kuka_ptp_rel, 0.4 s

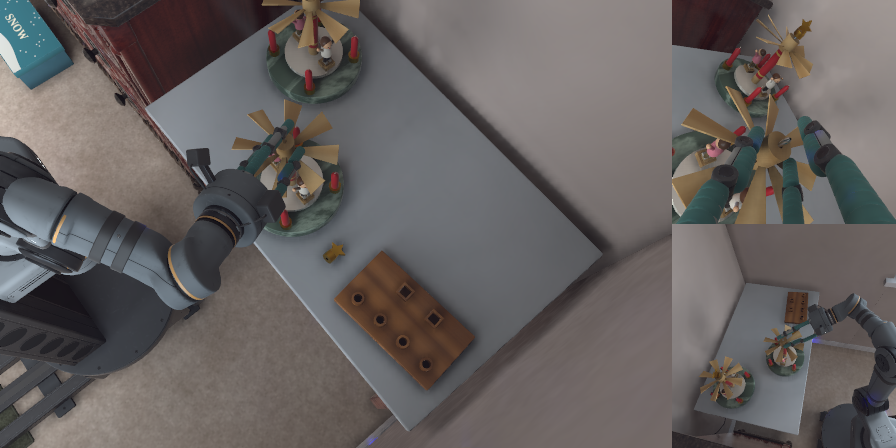R joints 62 0 8 103 38 96 -47, 520 -286 214, 81 41 -42, 38 18 91, 44. Torso joints 510. Camera 323 -652 1051, 20 23 -95, 77 -63 0

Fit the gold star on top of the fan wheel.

PTP_REL {A1 1.88, A2 -0.08, A3 -1.03, A4 -1.76, A5 -2.64, A6 3.10, A7 1.97}
